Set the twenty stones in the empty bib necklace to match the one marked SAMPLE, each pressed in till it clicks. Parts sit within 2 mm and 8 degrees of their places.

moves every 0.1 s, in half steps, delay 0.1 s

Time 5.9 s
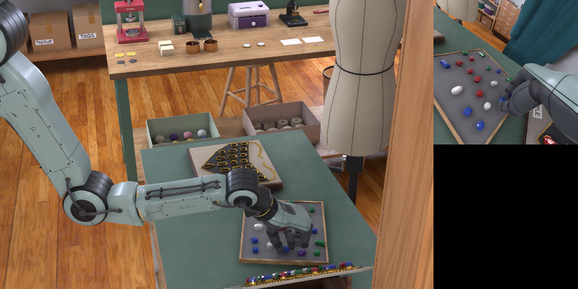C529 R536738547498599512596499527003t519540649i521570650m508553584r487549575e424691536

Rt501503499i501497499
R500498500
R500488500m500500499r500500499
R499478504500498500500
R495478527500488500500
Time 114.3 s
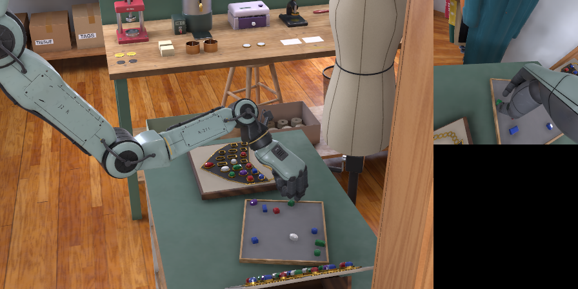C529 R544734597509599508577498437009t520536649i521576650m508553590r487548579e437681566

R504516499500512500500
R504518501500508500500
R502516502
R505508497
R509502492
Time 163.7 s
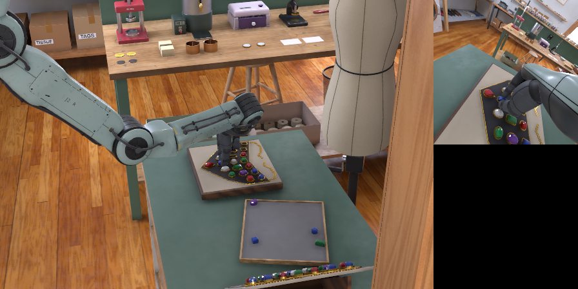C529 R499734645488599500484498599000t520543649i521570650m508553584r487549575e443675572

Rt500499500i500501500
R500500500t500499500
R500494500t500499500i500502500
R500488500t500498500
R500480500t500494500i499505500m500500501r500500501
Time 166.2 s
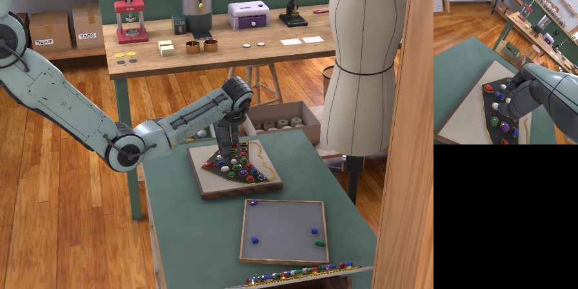C529 R500727641502600490484510598014t519535649i519584652m508553589r487549580e437679571

R500496561i501494499
R503500573500502500500
R502506559
R499508535
R499510515
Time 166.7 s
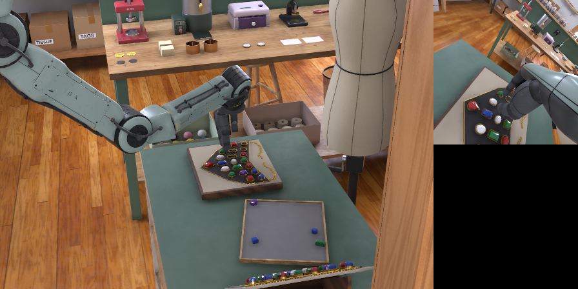C529 R500727657502599489484511598012t519535649i521578651m508553589r487549580e441672580

R498512502
R500514498
R502514500
R500516500
R500518500
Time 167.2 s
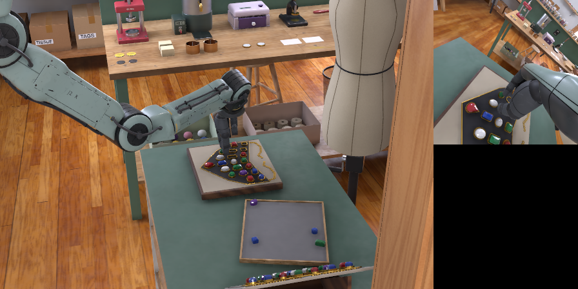C529 R500731658502599490484510598011t519535649i521578650m508553589r487549580e441672581

R500528498
R499536496
R499536494i499504501
hold
Ri499507502
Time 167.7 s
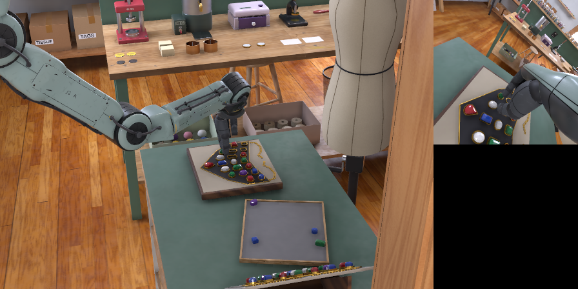C529 R500731659503600493484508598009t519535649i521573649m508553589r487549580e442671582

Ri498508502
R500532490i498509502
R500518490i498510503
R498502492i498510503
R499486496i498509502
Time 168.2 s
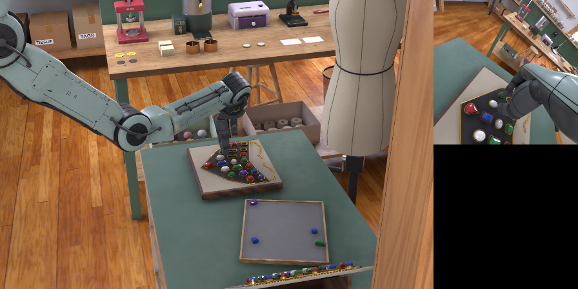C529 R500731658502600492484508598011t519535649i521577650m508553589r487549580e442671581

R502474502
R511474512i500499499
R521486524i501495499
R532496534i501495499
R537500539
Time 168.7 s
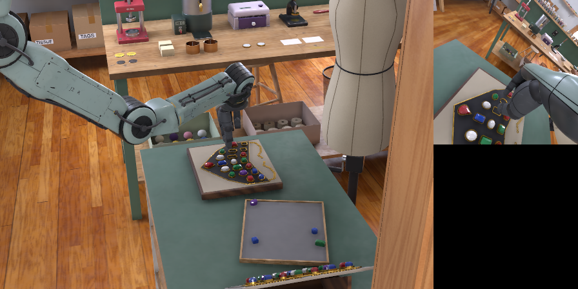C529 R504726661502599490484510598013t519535649i520580651m508553589r487549580e444668584

R534502536
R523506524i500499500
R511508512
R503510504
R500512500
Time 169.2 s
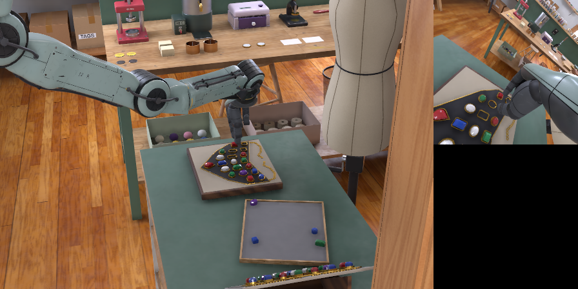C529 R510728669502599490484510598012t519535649i521578650m508553589r487549580e453654592

R502514500
R502516500
R500518498
R500524498
R499534496
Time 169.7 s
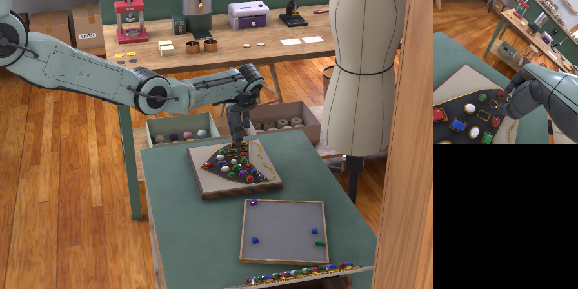C529 R510731669503600491484509598011t519535649i521576650m508553589r487549580e453653592

R499536494
R498536492i499504501
Ri498506502
Ri498507502
Rt500501500i498509502
R500524488i499506502
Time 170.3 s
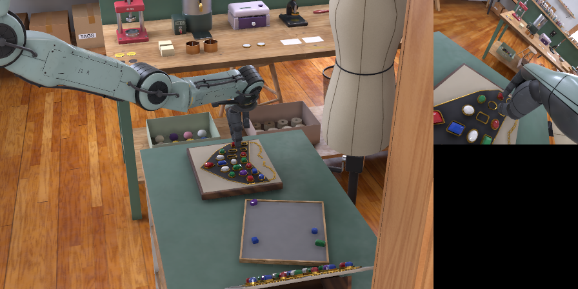C529 R510731670502600493484508598009t519535649i521573648m508553589r487549580e455651593

R500508490t501507498i500499500m500500499r500500499
R498492492t502515496i502489498m500499496r500500496
R499478494t502524492i503479493
R502470481498498500500t502518494m500500496r500500496
R505478454500496502500t498488503i498511503m500500503r500500503
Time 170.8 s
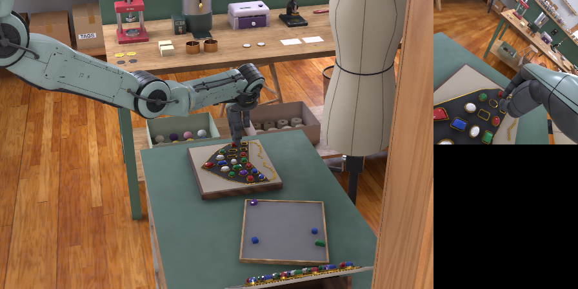C529 R510729668502600491484510598000t521549645i523565647m508552586r487549577e453655591

R509492425501494506500t499486504m500500503
R515500403504490507500m500500503
R518502390504488507500m500500502
R515502387502488508500
R516502389502488510500
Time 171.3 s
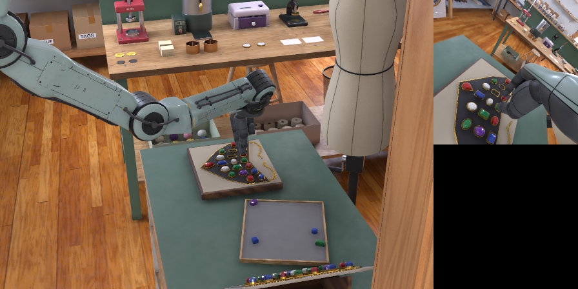C529 R513726648499600493477506597008t520537649i521575650m508552589r487549579e452664578

R516502389502488510500
R516504389502488510500
R516510389502488510500
R515518395502490508500
R514526407501490506500
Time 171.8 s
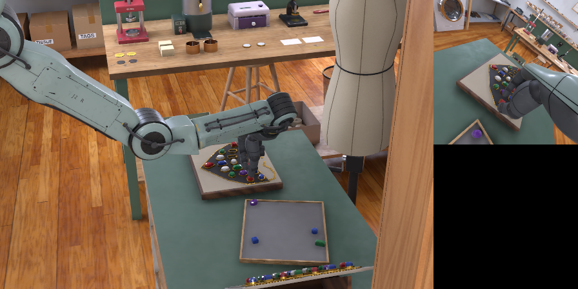C529 R517727617492600496466501594009t520536649i521576650m508552590r487549579e456667563

R510528431499492506500
R507526454499496504500
R503518475498498502500
hold
hold
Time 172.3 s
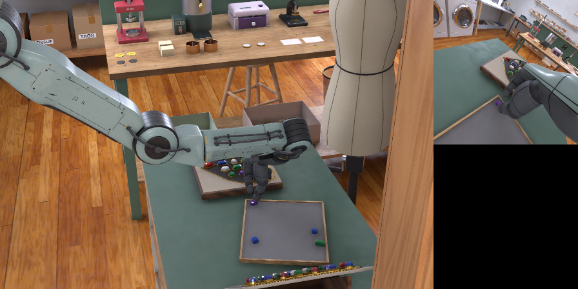C529 R519734600488599496461498592009t520536649i521576650m508552590r487549579e460665556

R500502500
R502508498
R501514496
R502516498
R502516500
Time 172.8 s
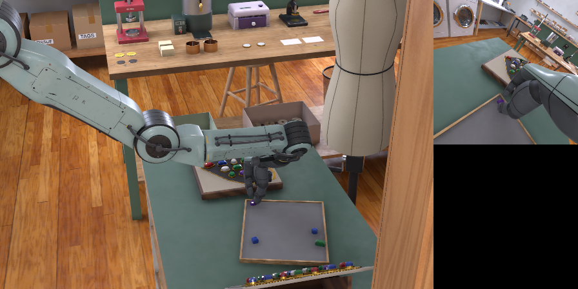C529 R520736600488599496460499592009t520536649i521576650m508552590r487549579e461665556

R503508495
R504504491
R506500489
R505500487
R505500487
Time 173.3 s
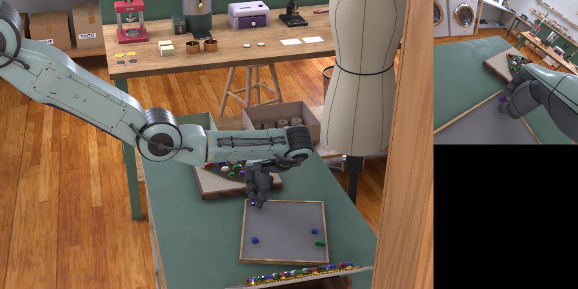C529 R521738598488599496461499592009t520536649i521576650m508552590r487549579e463663556

R506500489
R504502497
R499504504
R497508505
R498510502
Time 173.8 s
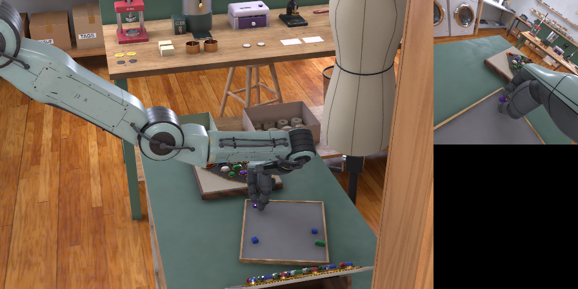C529 R522738596488599496461499592009t520536649i521576650m508552590r487549579e464662555

R500506500
hold
Rt499500500
hold
Rt499501500
Rt499504500i500496500
hold
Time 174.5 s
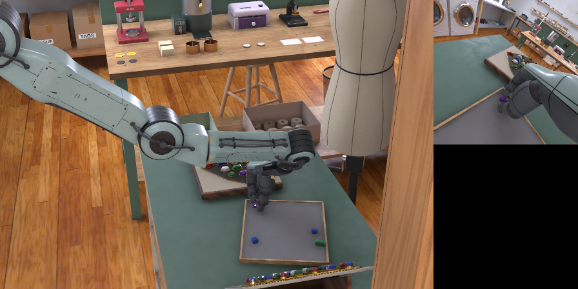C529 R521739596488599496461499592008t520537649i521576650m508552590r487549579e464662555

Rt499505500
Rt499503499m500500499
Rt500504499i500498499m500500497r500500498
Rm500500496r500500497
R498500500i500498500r500500497
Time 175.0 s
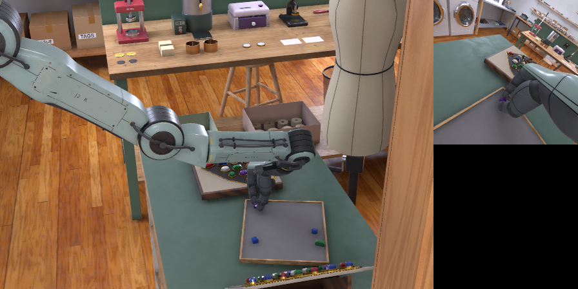C529 R521739596488599496461499592003t520540648i521571649m508552588r487549578e464662555

R498498500i500499500m500500497r500500497
R500494500
R500490500
hold
hold
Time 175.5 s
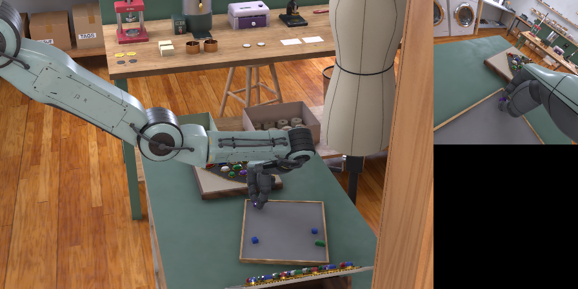C529 R521738596488599496461499592002t520541648i521571650m508553585r487549575e463663555

hold
hold
R500488500
R499474504
R495468524500502500500
R489466547500506500500
